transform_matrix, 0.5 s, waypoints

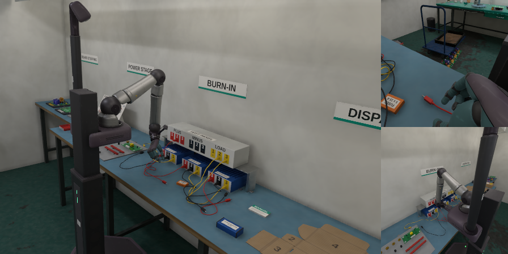R 345 -108 117, 20 -54 -82, -94 -34 -1, 15, tips 15 26 124, 15 68 125, 6 44 74, -10 40 66, -21 39 60. Base. Camera -727 -1516 887, 65 70 -29, 74 -67 5
matrix: 0.277 -0.940 0.200 0.345 -0.771 -0.342 -0.537 -0.108 0.573 -0.006 -0.819 0.117; gripper: 0.015; thumb: 0.015 0.026 0.124; index: 0.015 0.068 0.125; middle: 0.006 0.044 0.074; ring: -0.010 0.040 0.066; little: -0.021 0.039 0.060
base: 0.000 0.000 0.000

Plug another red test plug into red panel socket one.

matrix: 0.001 -1.000 0.005 0.307 -0.824 -0.003 -0.566 -0.167 0.566 -0.004 -0.824 0.051; thumb: 0.015 0.027 0.124; middle: 0.006 0.044 0.073; little: -0.021 0.039 0.059
